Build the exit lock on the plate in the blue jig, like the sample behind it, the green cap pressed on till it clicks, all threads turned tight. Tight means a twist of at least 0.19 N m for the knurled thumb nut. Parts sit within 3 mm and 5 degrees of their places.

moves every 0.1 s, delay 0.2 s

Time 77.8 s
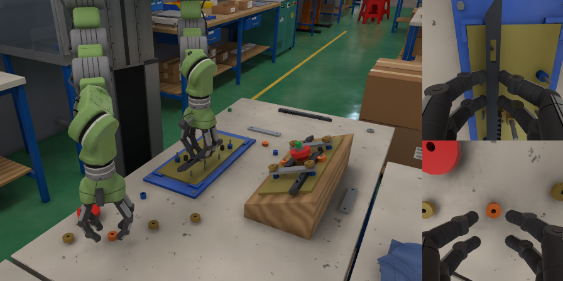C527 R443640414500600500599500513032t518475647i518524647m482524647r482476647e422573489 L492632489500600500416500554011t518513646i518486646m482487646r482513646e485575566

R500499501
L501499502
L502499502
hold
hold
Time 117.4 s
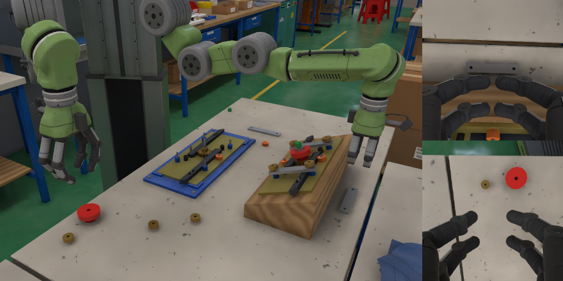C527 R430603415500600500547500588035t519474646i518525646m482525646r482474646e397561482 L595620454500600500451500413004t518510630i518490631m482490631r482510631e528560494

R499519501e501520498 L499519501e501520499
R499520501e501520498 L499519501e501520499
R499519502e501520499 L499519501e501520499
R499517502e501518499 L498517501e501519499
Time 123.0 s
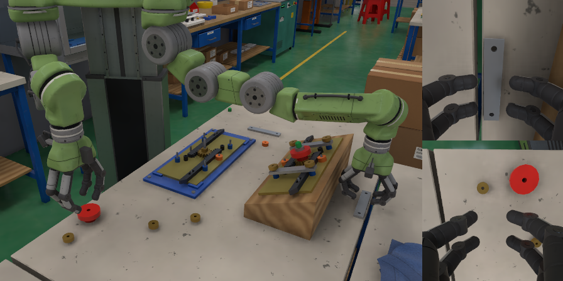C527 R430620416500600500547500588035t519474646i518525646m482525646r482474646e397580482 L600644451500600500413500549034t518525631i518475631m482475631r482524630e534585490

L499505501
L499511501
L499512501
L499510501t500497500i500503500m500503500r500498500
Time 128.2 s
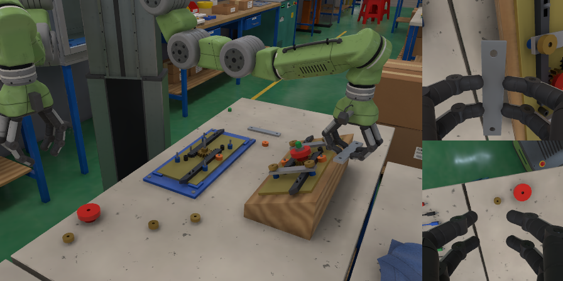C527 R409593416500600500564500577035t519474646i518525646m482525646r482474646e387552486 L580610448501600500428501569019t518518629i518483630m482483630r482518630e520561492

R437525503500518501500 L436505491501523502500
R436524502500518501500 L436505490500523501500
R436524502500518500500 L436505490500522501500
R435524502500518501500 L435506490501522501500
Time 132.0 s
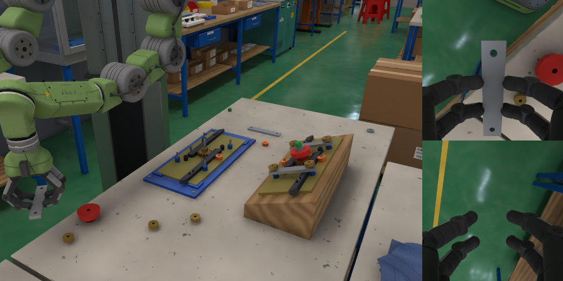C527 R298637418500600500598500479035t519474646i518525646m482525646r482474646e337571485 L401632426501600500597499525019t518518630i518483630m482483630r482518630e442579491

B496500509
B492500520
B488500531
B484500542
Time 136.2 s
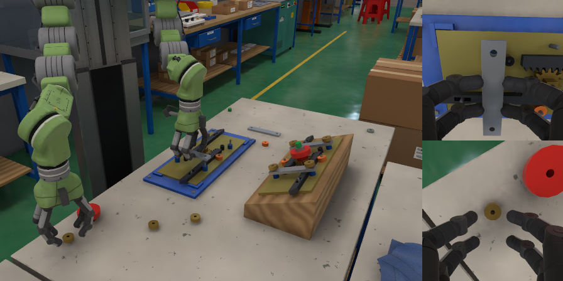C527 R421640413500600500582500557035t519474646i518525646m482525646r482474646e400572487 L485636493500600500550500586019t518518630i518483630m482483630r482518630e468580569

R500504502 L500502501
R500503501500499500500 L500503501
R500503501 L500503502
R500504502 L500504502
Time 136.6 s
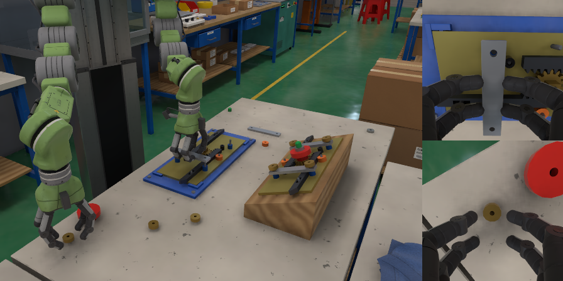C527 R421642412500600500582500557035t519474646i518525646m482525646r482474646e400572487 L485638493500600500551500586019t518518630i518483630m482483630r482518630e468581569

R500504502 L500504502
R500503502 L500503501
R500503501 L500503501
R500504502 L500504501
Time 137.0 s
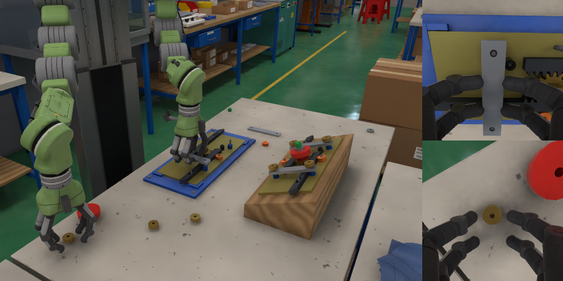C527 R421644412500600500582500558035t519474646i518525646m482525646r482474646e400573486 L485640493500600500551500586019t518518630i518483630m482483630r482518630e468582569

R500502502t500505500i500495500m500495500r500505500 L500504501
R500501502t500511500i500489500m500489500r500511500 L500504502
Rt500509500i500492500m500492500r500508500 L500503502t500498499i500505498m500506498r500494497
Rt500504499i500494499m500494499r500506499 Lt500500501i500501500m500501500r500499500
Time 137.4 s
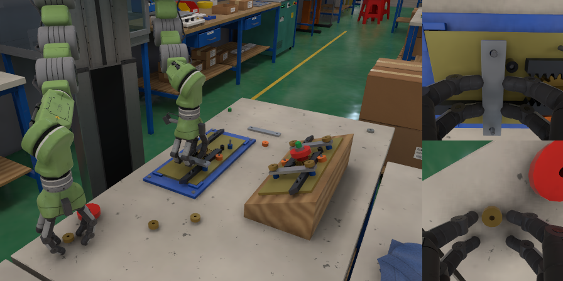C527 R421646412500600500582500558030t519477646i518523646m482524646r482476646e400573486 L485642493500600500551500586019t518518630i518483630m482483630r482518630e468582569

Rt500506497i500489495m500491496r500509496 L500500501t500501500i500499500m500499500r500501500
Rt500511494i500482492m500486493r500515493 Lt500502500i500498500m500498500r500501500
Rt500511495 Lt500502499i500498499m500498499r500502499
Rt500514496i500483494m500491497r500510497 Lt500503500i500497500m500497500r500502500
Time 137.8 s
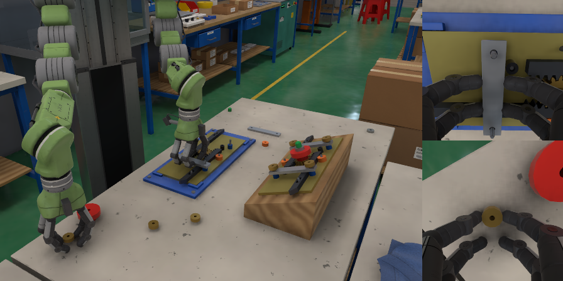C527 R421646412500600500582500558021t519481646i518518646m482513644r482487644e400573486 L485643493500600500551500586022t518519630i518481631m482482630r482519630e468583569

Rt500513496r500505499 Lt500503500i500496500m500496500r500504500
Lt500503500r500503500
Ri500482493 Lt500502500m500497500r500502500
R500498502
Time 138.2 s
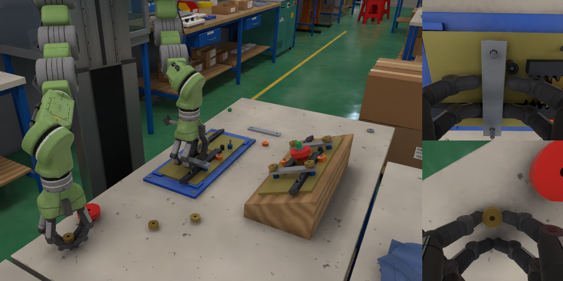C527 R421646412500600500582500558020t519482646i518518646m482506642r482494642e400573486 L485643493500600500551500586029t518522630i518478630m482478630r482522630e468583569

R500497502 Lm500499500
hold
hold
hold
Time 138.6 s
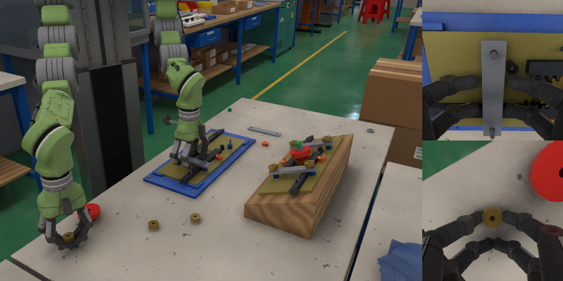C527 R421646412500600500582500558020t519482646i518518646m482506642r482494642e400573486 L485643493500600500551500586032t518524630i518477630m482476630r482523630e468583569

R505488506500498500500 L501487502
R512477513500496500500 L503474503500499500500
R523473523499493500500 L514468511500496500500
R533476532500491500500 L526468520500492500500i500499500m500499500r500501500
R540482539500489500500 L538475527500489500500
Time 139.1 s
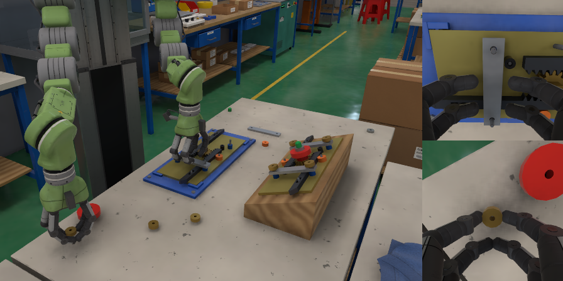C527 R423641414500600500580500560020t519482646i518518646m482506642r482494642e401574489 L485638493501600500551500586032t518524630i518476630m482476630r482523630e468581569

R544489542501487501500 L546485531500487500500
R545494543501486501500 L549492533501486500500
R545495542501486500500 L549494533501485500500
R545496543501487500500 L548495534501485500500e517500512
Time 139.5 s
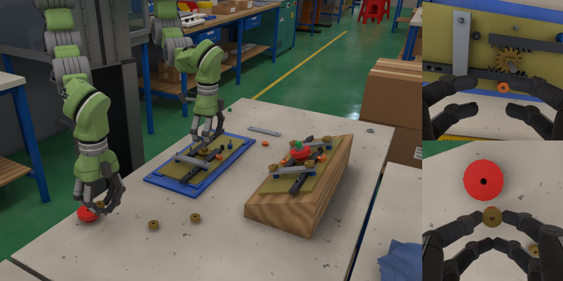C527 R440634430500600499569501572020t519482646i518518646m482506642r482494642e406576500 L501627504501600499537501593032t518524630i518476630m482476630r482524630e472578575

R545495543501487500500 L547495533500486500500e517501510
R544495543501486499500 L543496531500488500500e516500507
R544495543500486499500 L538497526501489499500
R544496543500487500500 L528499520501491499500
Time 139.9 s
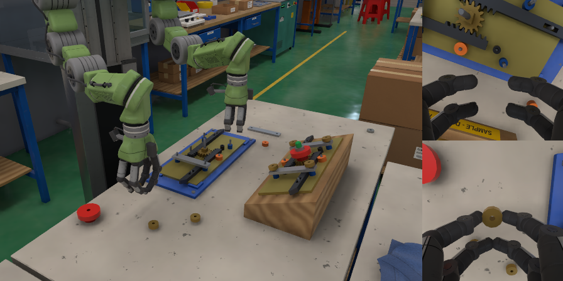C527 R459632448499600500553501585020t519482646i518518646m482506642r482494642e413578509 L522625518500600499516501599032t518524630i518476630m482475630r482524630e479578581

R544496542501487500500 L518501513500494499500
R544496541501487499500 L509501507
R543496541501487499500e522491511 L502500503
R538496538500488499500
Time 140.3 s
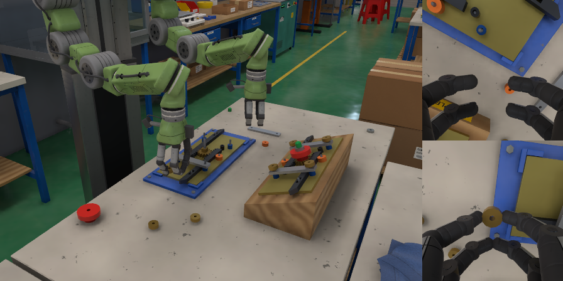C527 R479630466499600499535501594020t519482646i518518646m482506642r482494642e421577516 L535625527500600500503500600032t518524630i518476630m482475630r482524630e484577583

R532499532500490500500
R524503524501493500500
R516504516500495499500
R507503508
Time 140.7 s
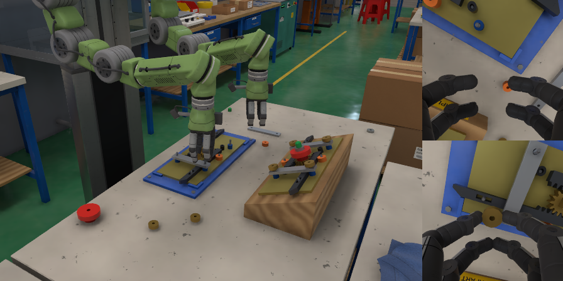C527 R496630483499600500518501598020t519482646i518518646m482506642r482494642e430574521 L536625527500600500502500600032t518524630i518476630m482475630r482524630e484577584

hold
hold
hold
hold
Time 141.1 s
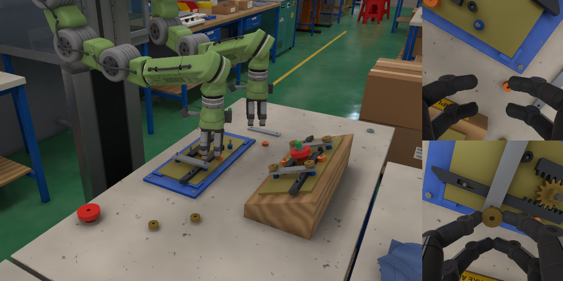C527 R501631487499600499513501599020t519482646i518518646m482506642r482494642e433574523 L536625527500600500502500600032t518524630i518476630m482475630r482524630e484577584

R499500500
R498500499 L499499499
R498500499 L498499499
hold
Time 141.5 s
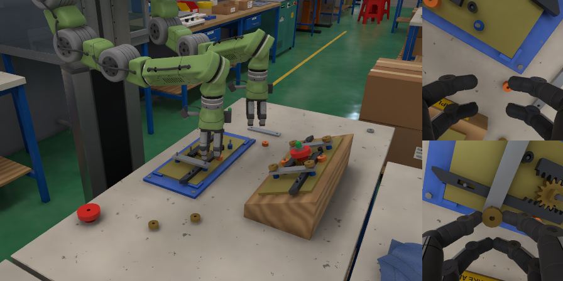C527 R501631487500600500513500599020t519482646i518518646m482506642r482494642e432574523 L536625527500600500502500600032t518524630i518476630m482475630r482524630e484577584

hold
L499499501
hold
R498500501
R498502501
R498503501
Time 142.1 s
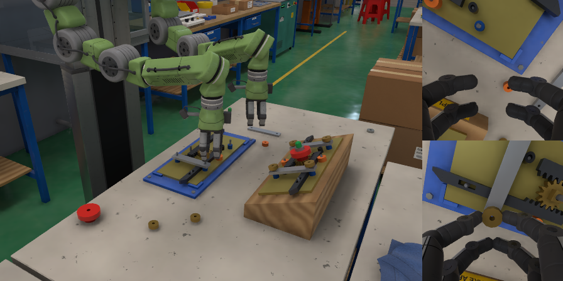C527 R501632486500600500514500599020t519482646i518518646m482506642r482494642e432574523 L536625527500600500502500600032t518524630i518476630m482475630r482524630e484577583

R498503501
R498503500
R499503500
R499503500
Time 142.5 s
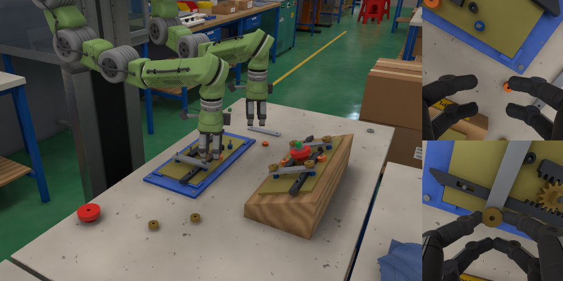C527 R500633487500600500513500599020t519482646i518518646m482506642r482494642e432575523 L536625527500600500502500600032t518524630i518476630m482475630r482524630e484577583

R499504501t500510496i500486495m500496498r500504498
R499503501t500504499i500495499m500498500r500502500
R499501501t500499500i500501500m500501500r500499500
R499500500i500501500
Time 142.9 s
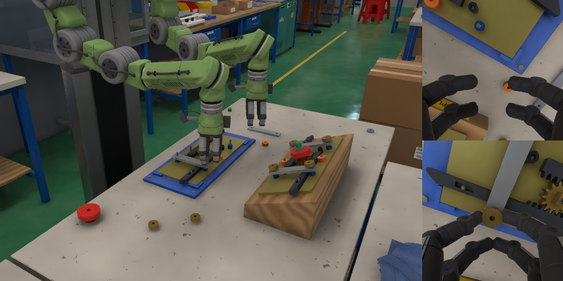C527 R500635487500600500514500599020t518482646i518518646m482506642r482494642e432576523 L536625527500600500502500600032t518524630i518476630m482475630r482524630e484577583

Rt500498500i500502500m500502500r500498500
Rt500498500i500502500m500503500r500497500
Rt500495500i500505500m500507501r500493501
Rm500511503r500488503
Ri500502500m500512503r500488503 Lt500502502i500498502m500499502r500502502
Ri500501500m500510503r500490503 Lt500511510i500489510m500489510r500511510
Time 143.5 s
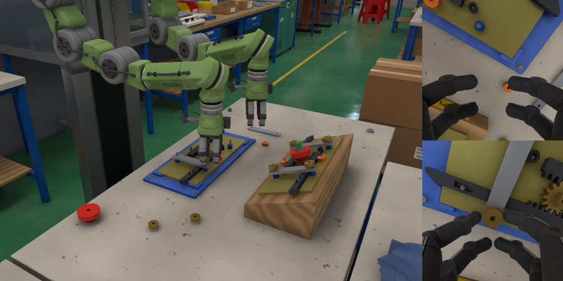C527 R500636487500600500514500599027t518478647i518522647m482510643r482490643e432576523 L536625527500600500502500600032t518524630i518476630m482475630r482524630e484577583

Lt500528517i500472517m500472517r500529517
Rm500504501r500496501 Lt500539514i500459514m500458514r500542514
Lt500536506i500463506m500463506r500537506
Lt501523500i500477500m500477500r500523500
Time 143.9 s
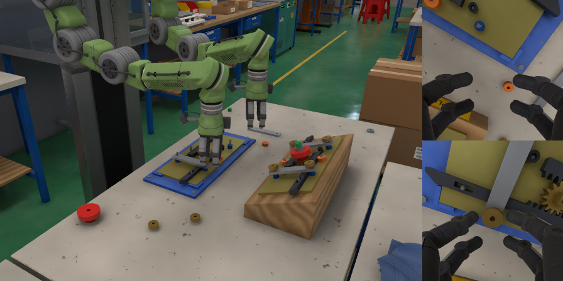C527 R500636487500600500514500599033t518476647i518524647m482522646r482478646e432576523 L536625527500600500502500600056t518536640i518464641m482464641r482536640e484577583

Lt501511499
hold
Li500499500
R498493500 L500500501500494500500t500491500i500505500m500505500r500494500
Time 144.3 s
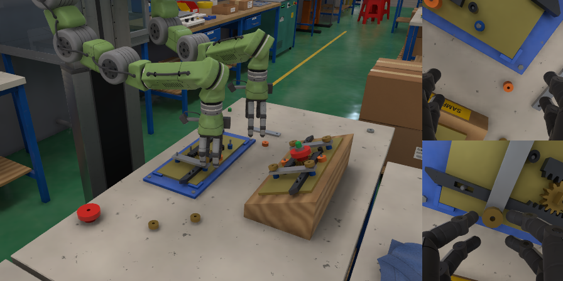C527 R500636487500600500514500599033t518475647i518525647m482524646r482476647e432576523 L536625527500600500502500600126t519573647i518426647m482426647r482574646e484577583

R498479499 L503503502500483500500t500487500i500511500m500511500r500489500
R494472491501501500500 L506506503500471500500i500511500m500511500r500488500
R485475473501502500500 L508509504500460500500t500492499i500510499m500510499r500489499
R477485457500504500500t500499500i500501500m500501500r500499500 L510511505500451500500t500494500i500510500m500511500r500489500e505501500
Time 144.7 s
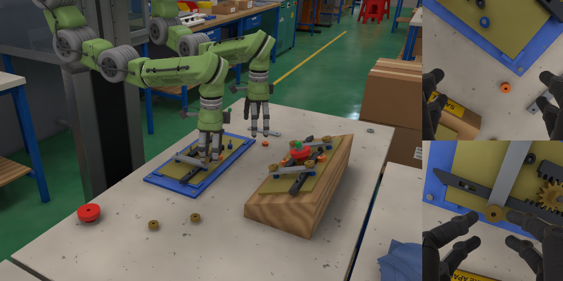C527 R500630486500600500514500599033t518476647i518525647m482524646r482476647e432575523 L537626527500600500485500599114t519563647i518434647m482434647r482566647e485577583

R471499447500506500500 L511512505500447499500t500495500i500511500m500511500r500488500
R469508443500506500500 L511513505500445499500t500495500i500512500m500512500r500487500
R469511442500506500500 L511512505500444500500t500494500i500511500m500511500r500488500
R469512442499506500500e494491468 L511512506499447500500t500493500i500511500m500511500r500488500
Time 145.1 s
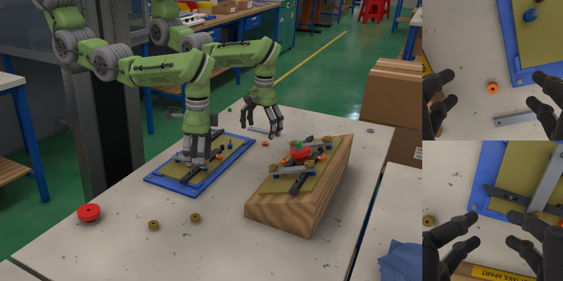C527 R490626466500600500520499598034t518475647i518525647m482525646r482475647e429572515 L542631529500600500422500563094t519556647i518446647m482447647r482552647e487576584

R469511442499506500500 L510511506499453499500t500492500i500512500m500512500r500488500
R470511446499506500500 L508510505500461499500t500492500i500512500m500512500r500488500
R473513452499505500500 L505509503500471499500t500491500i500512500m500512500r500488500
R480515463499504500500 L503508502500482499500t500491500i500512500m500512500r500489500
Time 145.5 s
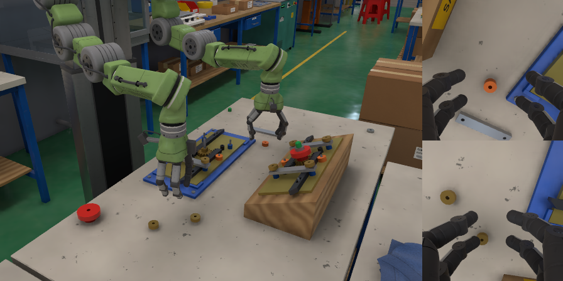C527 R477632441500600501529499596035t518475647i518525647m482525647r482475647e426568501 L547637532500600500400499491071t519547647i518460647m482460647r482538647e489574584

R488516478 L501504502500492500500t500490500i500507500m500506500r500495500
R494514490498501499500 Lt500488500i500506500m500506500r500495500
Lt500488500i500504500m500504500
Lt500499499i500505499m500505499r500496499
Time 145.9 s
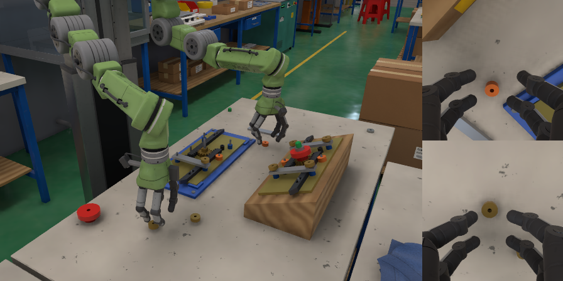C527 R470639427500600501534499594035t518475647i518525647m482525647r482475647e425562489 L548640532500600500405500469048t519536647i518472647m482472647r482527647e490574584

R500499502 Lt500496498i500511497m500511497r500490497
Lt500497500i500501500m500501500r500500501
Lt500494500i500505499m500505499r500496499
Lt500491498i500509497m500509497r500491497
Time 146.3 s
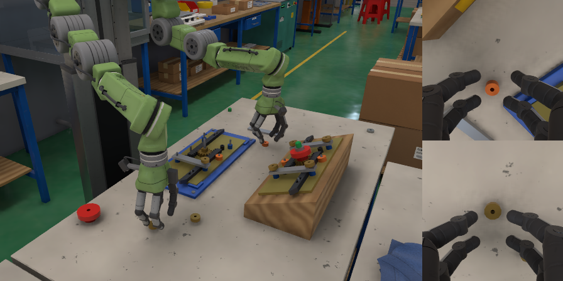C527 R469640426500600500534500594035t518475647i518525647m482525646r482475647e425563489 L548640532500600500405500469033t519528646i518480645m482480645r482520645e490574584

Lt500499501i500496501m500496501r500503501
R499498503 Lr500506502
hold
hold
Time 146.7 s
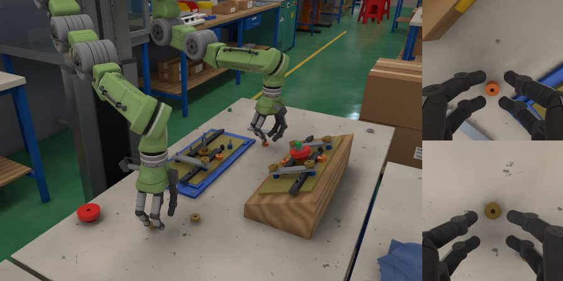C527 R470640426500600500534500594035t518475647i518525647m482525647r482475647e425563489 L548640532500600500405500469024t519522646i518482645m482482645r482518645e490574584

Li500499500m500499500
hold
L499500500
L499505500
L500510500
L500512500
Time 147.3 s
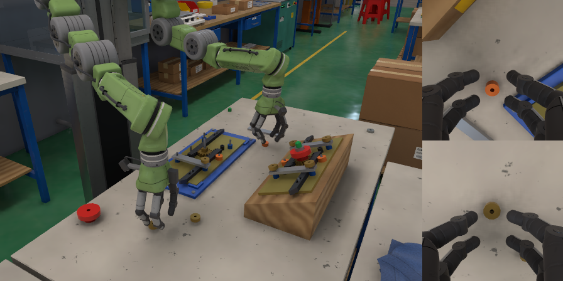C527 R470640427500600500534500594035t518475647i518525647m482525646r482475647e425563489 L548640532500600500405500469033t519524647i518476647m482476647r482524647e490574584

L499511500t500497500i500502500m500502500r500497500
L499508500t500497499r500497499
L499505501t500494498i500508498m500508498r500492498
Lt500495500i500504500m500504500r500496500
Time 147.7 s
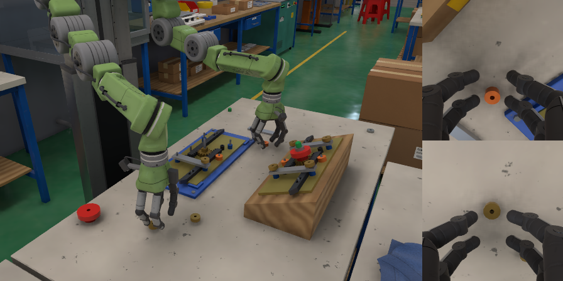C527 R470640427500600500534500594035t518475647i518525647m482525646r482475647e425563489 L548645532500600500405500469032t519524647i518476647m482476647r482524647e491576583

Li500504500m500504500r500496500
Lt500497501i500503501m500503501r500497501
Lt500495500i500504500m500504500r500496500
Li500505500m500500501r500501500
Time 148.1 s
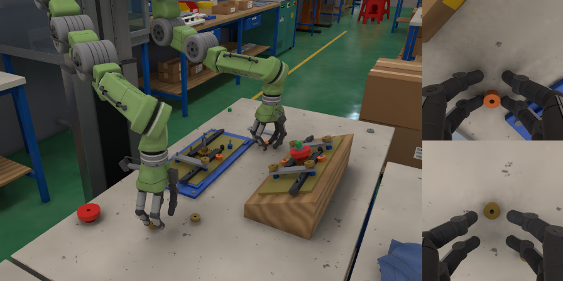C527 R470640427500600500534500594035t518475647i518525647m482525647r482475647e425563489 L548646532500600500405500469020t519518647i518481646m482481646r482518646e491576583

Lt500498499i500502499m500503499r500497499
Lt500496498i500508497m500510497r500490497
Lt500492496i500513494m500517493r500483494
Lt500490495i500515493m500519492r500481492
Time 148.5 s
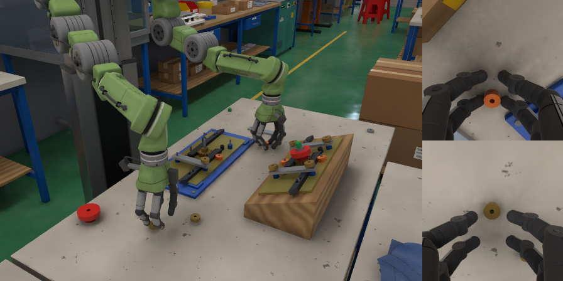C527 R470640427500600500534500594035t518475647i518525647m482525647r482475647e425563489 L548646532500600500405500469012t519513646i518486646m482482647r482518647e491576583

Lt500493497i500510496
Lt500498499i500503499m500514494r500485494
Lt500505502i500493503m500504499r500496499
Lt500505502i500492503
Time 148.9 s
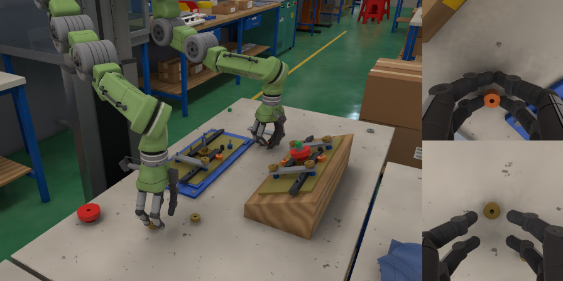C527 R470640427500600500534500594035t518475647i518525647m482525647r482475647e425563489 L548646532500600500405500469000t519507643i518495642m482484646r482516646e491576583

hold
Lt500498499i500502499m500510496r500490496
Lt500492497i500511495m500517493r500483493
Lt500492496i500513494m500518492r500482492
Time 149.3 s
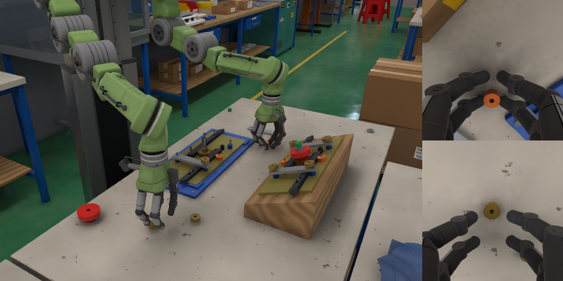C527 R470640427500600500534500594035t518475647i518525647m482525646r482475647e425563489 L548646532500600500405500469008t519512645i518488645m482483647r482517646e491576583

Lt500495498i500509496m500518493
Lt500499499i500503499m500514494r500486494
Lt500505502i500493503m500504499r500496499
Lt500505502r500497499
hold
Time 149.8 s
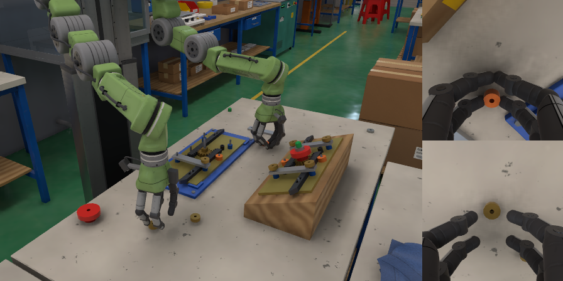C527 R470640427500600500534500594035t518475647i518525647m482525647r482475647e425563489 L548646532500600500405500469000t519508643i518495642m482484646r482515646e491576583

Lt500498500i500502500m500510497r500490497
Lt500493497i500510496m500517494r500483494
Lt500492497i500512495m500518493r500482493
hold
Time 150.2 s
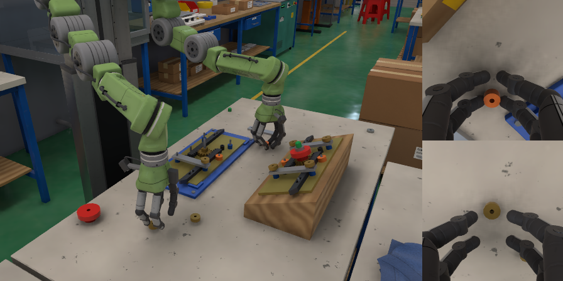C527 R470640427500600500534500594035t518475647i518525647m482525647r482475647e425563489 L548646532500600500405500469004t519510645i518490644m482483646r482516646e491576583

Lt500498499i500503498m500514494r500486494
Lt500505502i500493503m500504499r500496499
Lm500503499r500497499
Lm500504499
Lt500498499i500502498m500510496r500490496
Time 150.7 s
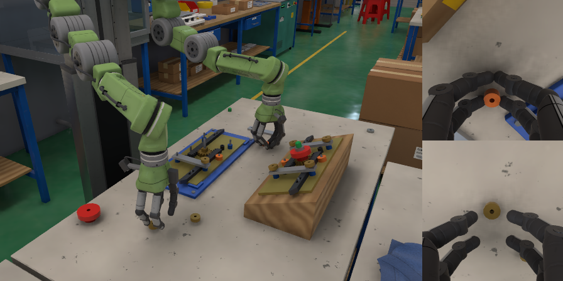C527 R470640427500600500534500594035t518475647i518525647m482525646r482475647e425563489 L548646532500600500405500469001t519509644i518492644m482483646r482516646e491576583

Lt500493497i500511495m500517494r500483494
Lt500492497i500512495m500518493r500482493
hold
Lt500498499i500503499m500514495r500486495
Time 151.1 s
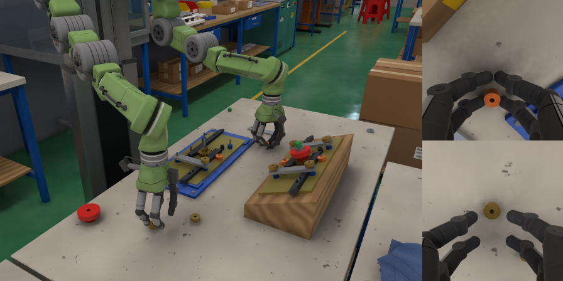C527 R470640427500600500534500594035t518475647i518525647m482525646r482475647e425563489 L548646532500600500405500469000t519508644i518494642m482484646r482515646e491576583

L499498501t500505502i500493503m500504499r500496499
L497488500500502500500i500492503m500503499r500497499
L493476499500507500500e496498501
L480473498500519500500t500498499i500502499m500510497r500490497e488500503
Re501498498 L467476496500532500500t500492496i500511495m500516493r500484493e481499505
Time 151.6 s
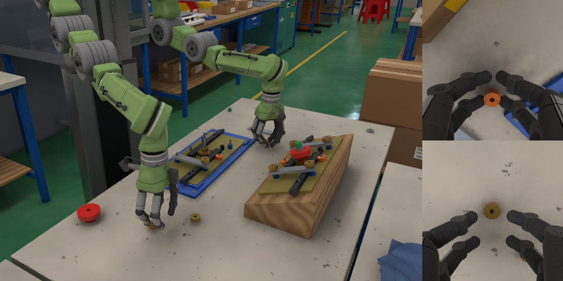C527 R470640426500600500534500594035t518475647i518525647m482525647r482475647e425563489 L548643531500600500404500472006t519511645i518490645m482483646r482516646e490575583

R498498501500500500500 L458479494500541500500t500492496i500513494m500518492r500482492e478500506
R498500502 L454482493501545500500i500509496m500517493
L454484493501546501500t500499500i500503499m500514495r500486495
L454485493501546501500t500505502i500493502m500503499r500497499
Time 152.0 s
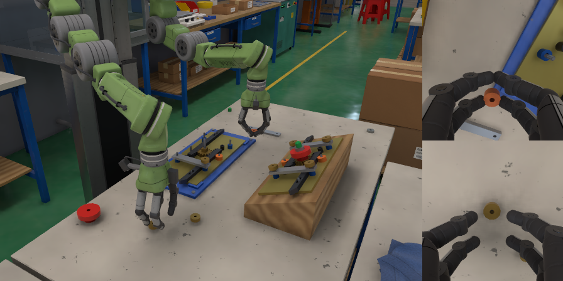C527 R469640427500600500534500594035t518475647i518525647m482525647r482475647e425563489 L533633529501600499402501521000t519507643i518495642m482485646r482515646e482576587

L454489493501546501500t500505502i500493502
L454492493501546501500i500494502
L454493493501547501500t500498500i500502500m500510497r500491497
L453495493501547501500t500493497i500510496m500516494r500484494
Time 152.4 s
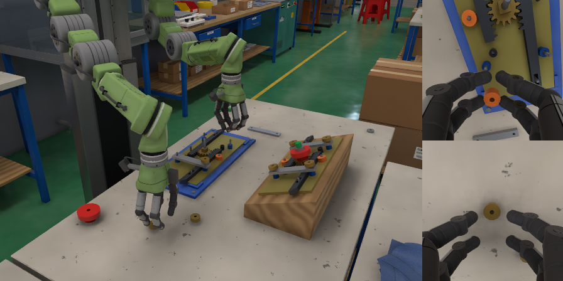C527 R470640427500600500534500594035t518475647i518525647m482525647r482475647e425563489 L514627526501600500438501578006t519511645i518490644m482483646r482516646e473577590

L453498493501546501500t500492497i500512495m500518493r500482493e488507501
Re501497499 L454502493501545501500r500483493e490511500
L459511493501542501500t500498499i500503499m500513495r500486495
L465520494500536501500t500505502i500493503m500503499r500497499
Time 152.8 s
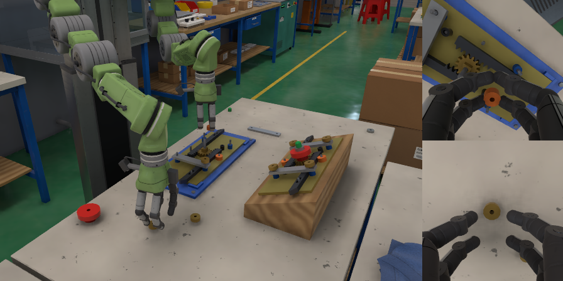C527 R470640427500600500534500594035t518475647i518525647m482525647r482475647e425564489 L494625522501600500502500600000t519507643i518495642m482485646r482515646e466579593

L475523497500525501500
L485519499500515501500
L493511500500507501500t500498499i500502499m500509497r500491497
L498504501t500493496i500510495m500516493r500484493
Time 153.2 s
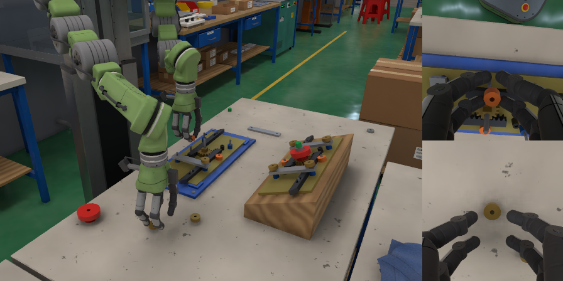C527 R470640426500600500534500594035t518475647i518525647m482525647r482475647e425563489 L481633520501600500546499589006t519511645i518490645m482484646r482516646e463585594

Lt500492496i500512494m500517492r500483492
Lm500517493r500483493
Lt500498500i500503499m500513495r500487495
Lt500505502i500493503m500503499r500497499
